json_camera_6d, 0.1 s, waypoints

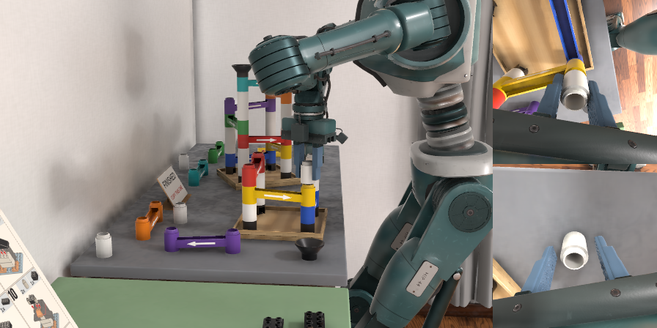R 173 59 1818, 1 98 22, 14 22 -97, 52. L 134 20 1458, 1 98 22, 79 13 -60, 31. Base. Camera 486, -1 -98 -22
{"right": {"position": [0.173, 0.059, 1.818], "rotation": [0.990, -0.042, 0.132, 0.138, 0.216, -0.967], "gripper": 0.052}, "left": {"position": [0.134, 0.020, 1.458], "rotation": [0.610, -0.182, 0.771, 0.793, 0.127, -0.596], "gripper": 0.031}, "base": [0.000, 0.000, 0.000]}

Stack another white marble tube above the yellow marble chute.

{"right": {"position": [0.173, 0.069, 1.820], "rotation": [0.989, -0.051, 0.136, 0.144, 0.215, -0.966], "gripper": 0.014}, "left": {"position": [0.134, 0.028, 1.460], "rotation": [0.607, -0.183, 0.773, 0.795, 0.126, -0.594], "gripper": 0.000}, "base": [0.000, 0.000, 0.000]}
